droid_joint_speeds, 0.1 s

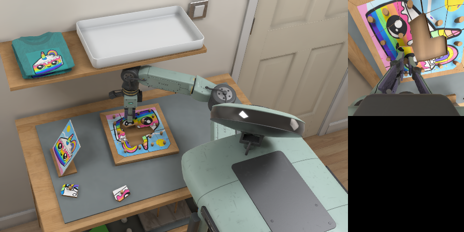R joints 32 103 -86 90 -77 95 -13, 758 127 75, 0 -1 -100, -95 32 0, 9. Torso joints 583. Base. Camera -505 615 1463, 62 -34 -71, -40 -91 9

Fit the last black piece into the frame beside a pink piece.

[-0.03, -0.06, -0.06, 0.01, -0.07, -0.07, -0.09, 0.94, 0.000, 0.000, 0.000, 0.00]
